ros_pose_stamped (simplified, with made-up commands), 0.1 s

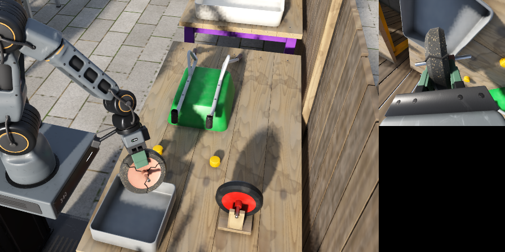R 384 73 177, 32 -23 -92, -55 74 -38, 30. Camera 722 -634 1026, -19 71 -68, 96 27 1
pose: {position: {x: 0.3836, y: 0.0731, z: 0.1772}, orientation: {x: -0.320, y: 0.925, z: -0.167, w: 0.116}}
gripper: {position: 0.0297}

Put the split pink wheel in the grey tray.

pose: {position: {x: 0.3757, y: 0.0452, z: 0.1660}, orientation: {x: -0.269, y: 0.910, z: -0.298, w: 0.106}}
gripper: {position: 0.0185}
